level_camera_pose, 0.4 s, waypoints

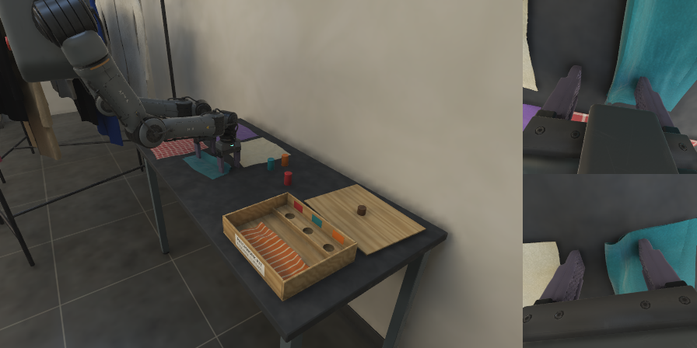R -133 629 1198, 0 100 0, -76 0 -65, 70. L -252 628 1337, 0 100 0, -76 0 -65, 70. Base. Camera 1402, 0 48 88, 100 -1 0
R467657550500600500424500435070 L437657584500600500424500435070 B500500500

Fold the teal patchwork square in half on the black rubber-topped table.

R460658544500600500424500435070 L430657579500600500424500435070
